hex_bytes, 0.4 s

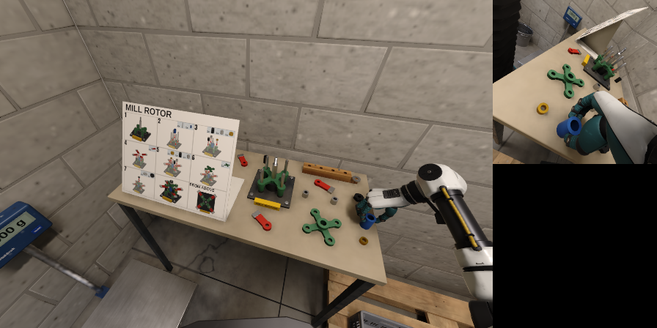R 418 577 362, 0 100 0, -95 0 32, 27, tips 15 25 125, 24 66 125, 6 67 125, -10 42 58, -22 41 53. Base. Camera 622, 0 67 74, 100 0 0

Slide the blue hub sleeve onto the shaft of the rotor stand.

79B95459680E7E689DE01800800800800800800800800800800800800800800800800800800
